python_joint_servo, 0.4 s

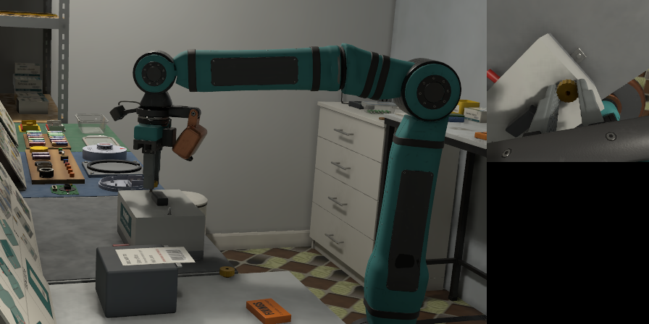R joints 9 -9 103 0 85 -167, 558 -78 111, 0 0 -100, -38 -93 0, 24. Base. Camera 708 1407 465, -22 -95 -20, -98 21 6
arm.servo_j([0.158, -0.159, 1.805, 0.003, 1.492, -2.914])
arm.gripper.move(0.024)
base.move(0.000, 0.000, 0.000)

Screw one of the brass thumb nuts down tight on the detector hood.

arm.servo_j([0.157, -0.160, 1.813, 0.003, 1.485, -2.914])
arm.gripper.move(0.000)
